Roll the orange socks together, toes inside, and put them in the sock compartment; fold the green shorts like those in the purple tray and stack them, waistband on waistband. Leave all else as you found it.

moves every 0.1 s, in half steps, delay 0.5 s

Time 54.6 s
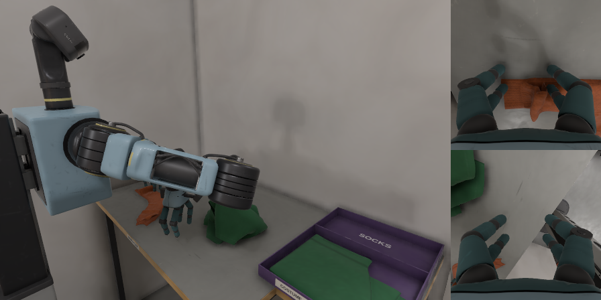C516 R459614434500600500463500407059t519462631i519537631m481537631r481463631e503552371 L399639572500600500573500431065t518541631i519460631m481460631r481545631e344576518

L498502499
Lm500495499r500501500
hold
Lr500500501
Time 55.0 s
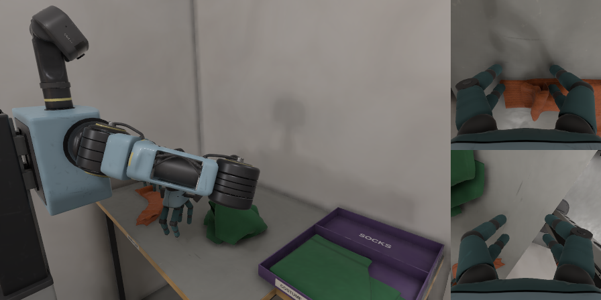C516 R459614434500600500463500407059t519462631i519537631m481537631r481463631e503552371 L399639572500600500573500431074t518545631i519455631m481455631r481548631e344575519

Lm500497500r500499501
hold
Lr500498500
hold
L498500499t500499500i500502500m500501500r500496500
L499492497t500496500i500506500m500506500r500495500
L500484496t500497500i500503500m500503500r500496500
L501478492t500497500i500504500m500504500r500495500
L500474489t500492499i500512499m500512499r500487499
L500474485t500499500i500502500m500503500r500497500
L500478485t500493499i500511499m500511499r500490499
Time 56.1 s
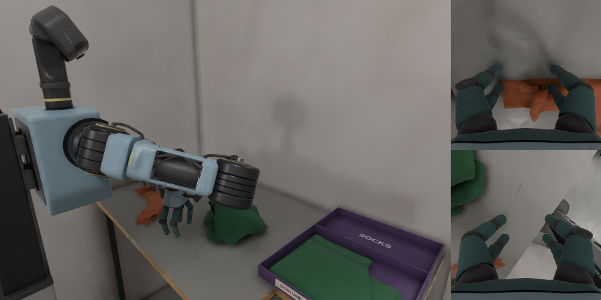C516 R459614434500600500463500407059t519462631i519537631m481537631r481463631e503552371 L398639572500600500573500431074t518545631i519455631m481453631r481546631e344575519

L499480480t500499500i500499500m500500501r500501500
L500482478t500496500i500501500m500502500r500498500
L500484474
L498486471t500496500i500503500m500504500r500497500
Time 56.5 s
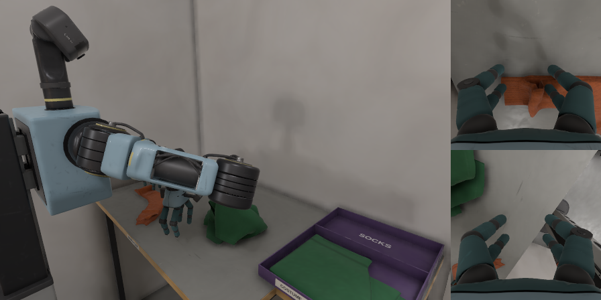C516 R459614434500600500463500407059t519462631i519537631m481537631r481463631e503552371 L399637572500600500573500431063t518540631i519461631m481460631r481539631e343575519

L497488471i500506500m500506500r500494500
L495490470t500497500i500503500m500503500r500497500
L494492472t500497500i500504500m500504500r500496500
L493496474500502500500t500492499i500511498m500511498r500489498
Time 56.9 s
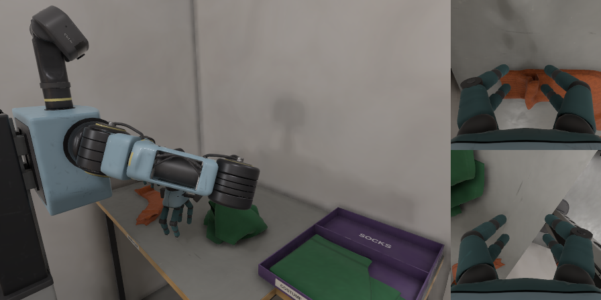C516 R459614434500600500463500407059t519462631i519537631m481537631r481463631e503552371 L399633569500600501573500431054t518536631i519466631m481465631r481535631e341574518

L490502477500504500500t500499500i500501500m500502500r500499500
L489508478499506502500t500495500i500508499m500508499r500492499
L490512483499508502500t500498501i500501501m500500501r500500501
L493516486499508502500t500497500i500505500m500505500r500496500
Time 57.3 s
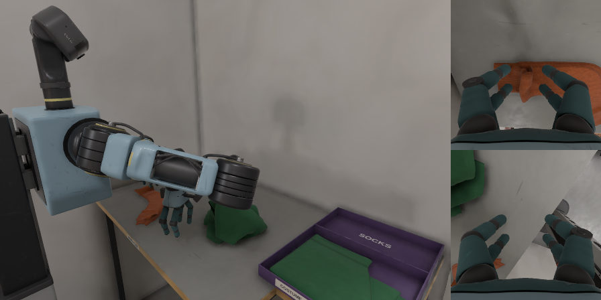C516 R459614434500600500463500407059t519462631i519537631m481537631r481463631e503552371 L398631565500600501573500431046t518532631i519469631m481469631r481531631e337574518

L495522491t500497501i500500501m500500501r500500501
L498526495t500495499i500507499m500507499r500493499
L499522497t500499500i500499500m500499500r500500501
hold
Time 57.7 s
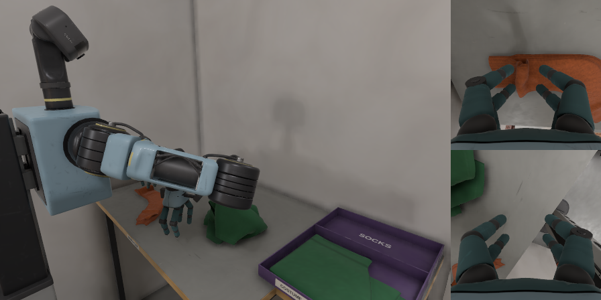C516 R459614434500600500463500407059t519462631i519537631m481537631r481463631e503552371 L397631561500600501571501430037t518528631i519474630m481475631r481525630e334574517

hold
hold
Lr500501500
hold
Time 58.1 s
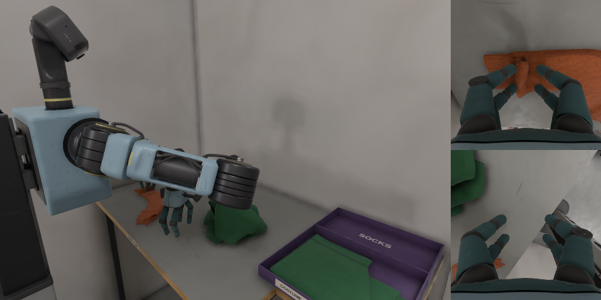C516 R459614434500600500463500407059t519462631i519537631m481537631r481463631e503552371 L396635559499600500569501427028t518523631i519478631m481478631r481522631e334575516

L499500497
L499502497
L499506497
L499508497
L499508497
L499508497
L499508497
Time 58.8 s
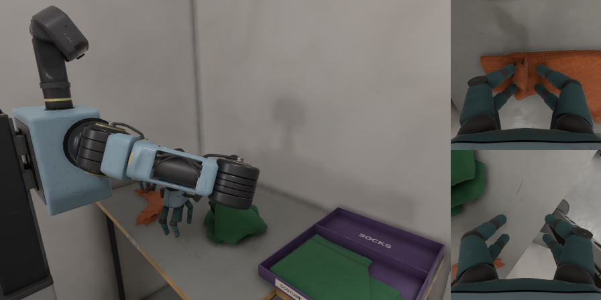C516 R459614434500600500463500407059t519462631i519537631m481537631r481463631e503552371 L396637559499600500569501427030t518523631i519477631m481477631r481523631e334576515

L499508497
L499508497
L499498497
Li500500501
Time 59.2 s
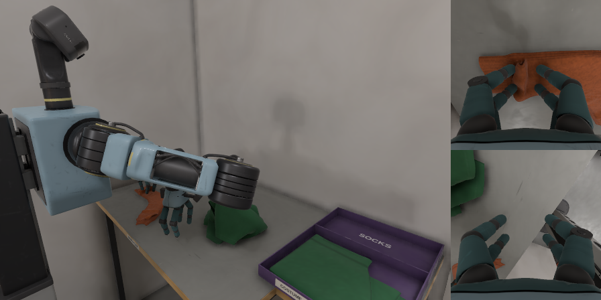C516 R459614434500600500463500407059t519462631i519537631m481537631r481463631e503552371 L396638559499600500569501427030t518523631i519477631m481477631r481523631e334576515

hold
hold
hold
Lm500499501
